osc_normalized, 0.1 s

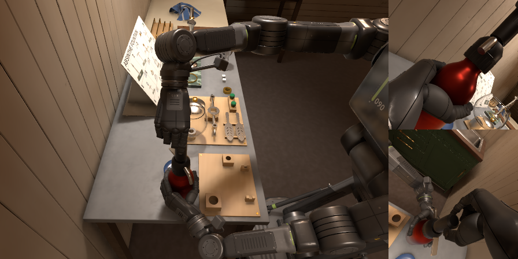R 583 21 299, 0 0 -100, 5 100 0, 16, tips 15 26 125, 15 70 126, 6 43 74, -10 40 66, -21 39 60. L 581 -1 114, -9 -100 -1, -97 9 -22, 53, tips 31 -11 122, 22 -85 124, 4 -75 128, -12 -78 122, -27 -89 109. Base. Camera 590 401 762, -7 -67 -74, -100 5 4

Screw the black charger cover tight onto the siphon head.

[0.000, -0.002, -0.001, 0.010, -0.006, -0.033, 0.77, 0.000, -0.020, 0.001, 0.000, -0.014, 0.000, 0.000, 0.000, 0.000, 0.000, 0.000, 0.000, 0.000, 0.000, 0.000, 0.000, 0.000, 0.000, 0.000, 0.000, 0.000, 0.19, 0.000, 0.000, 0.000, 0.000, 0.000, 0.000, 0.000, 0.000, 0.000, 0.000, 0.000, 0.000, 0.000, 0.000, 0.000, 0.000, 0.000, 0.000]
